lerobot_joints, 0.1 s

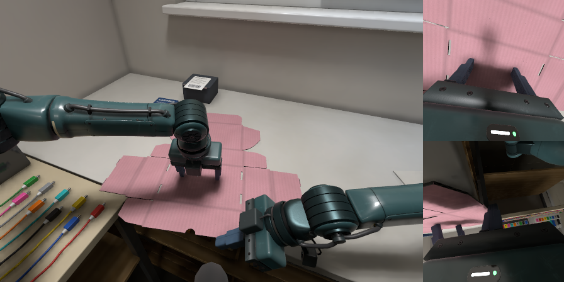R joints 80 52 -107 137 -120 33 11, 295 -23 7, 9 71 -70, -99 14 1, 0. L joints 91 22 -99 102 74 -77 76, 467 30 17, 26 -3 -97, -13 -99 0, 83. Torso joints 246. Base. Head 0 40. Camera 112 0 424, 77 0 -64, 0 -100 0
{"right_j1.pos": 80.0, "right_j2.pos": 52.3, "right_j3.pos": -106.9, "right_j4.pos": 137.4, "right_j5.pos": -120.0, "right_j6.pos": 32.8, "right_j7.pos": 11.1, "right_grip.pos": 0, "left_j1.pos": 91.0, "left_j2.pos": 21.9, "left_j3.pos": -99.2, "left_j4.pos": 102.1, "left_j5.pos": 74.5, "left_j6.pos": -77.1, "left_j7.pos": 75.9, "left_grip.pos": 75, "t1.pos": 246.1, "forward.pos": 0.0, "left.pos": 0.0, "turn_left.pos": 0.0, "pan.pos": -0.1, "tilt.pos": 40.1}

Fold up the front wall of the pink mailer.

{"right_j1.pos": 81.3, "right_j2.pos": 52.6, "right_j3.pos": -106.6, "right_j4.pos": 137.4, "right_j5.pos": -117.9, "right_j6.pos": 32.9, "right_j7.pos": 10.2, "right_grip.pos": 0, "left_j1.pos": 89.9, "left_j2.pos": 21.9, "left_j3.pos": -99.9, "left_j4.pos": 101.5, "left_j5.pos": 73.6, "left_j6.pos": -76.0, "left_j7.pos": 75.5, "left_grip.pos": 75, "t1.pos": 245.3, "forward.pos": 0.0, "left.pos": -0.1, "turn_left.pos": 0.0, "pan.pos": 0.0, "tilt.pos": 40.1}
